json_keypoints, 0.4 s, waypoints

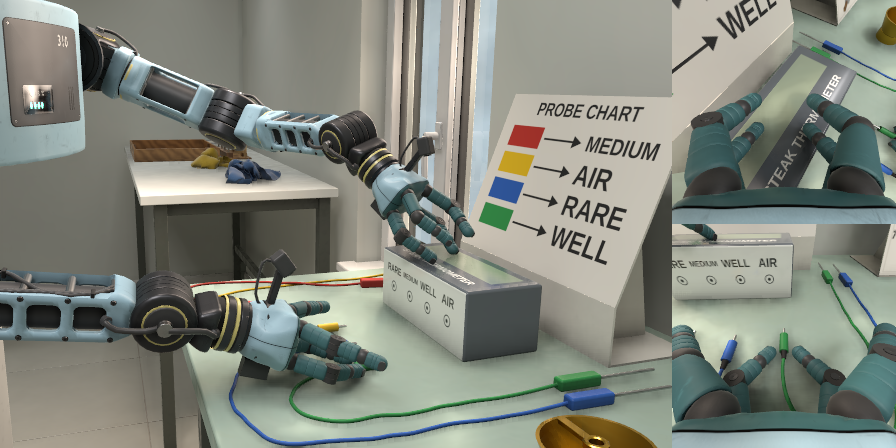R 584 -228 30, 87 39 -31, 41 -91 0, 112, tips 19 -92 115, 19 92 115, -19 17 131, -19 -17 131. L 703 -40 117, 67 -41 -62, -53 -85 0, 46, tips 19 31 131, 19 -31 131, -19 -31 131, -19 30 131. Base. Camera 625 -939 326, -9 98 -20, 100 9 1
{"right": {"points": [479.5, -275.0, 66.6, 556.8, -168.2, 29.6, 610.6, -288.4, 29.6], "thumb": [18.6, -92.4, 114.7], "index": [18.6, 91.6, 115.1], "middle": [-18.6, 17.2, 131.4], "ring": [-18.6, -17.0, 131.4]}, "left": {"points": [622.2, 9.5, 190.9, 685.6, -68.0, 116.9, 720.1, -12.0, 117.2], "thumb": [18.6, 31.1, 131.3], "index": [18.6, -30.9, 131.4], "middle": [-18.6, -31.5, 131.0], "ring": [-18.6, 30.4, 130.6]}, "base": [0.0, 0.0, 0.000]}

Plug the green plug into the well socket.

{"right": {"points": [480.4, -275.1, 63.3, 557.6, -168.4, 26.0, 611.4, -288.6, 26.0], "index": [18.6, 91.4, 115.3], "middle": [-18.6, 16.2, 130.4], "ring": [-18.6, -16.0, 130.4]}, "left": {"points": [623.0, 10.4, 182.4, 685.2, -67.0, 107.3, 720.2, -10.5, 107.5], "thumb": [18.6, 31.3, 131.4], "index": [18.6, -31.3, 131.4], "middle": [-18.6, -31.3, 131.4], "ring": [-18.6, 34.4, 131.7]}}
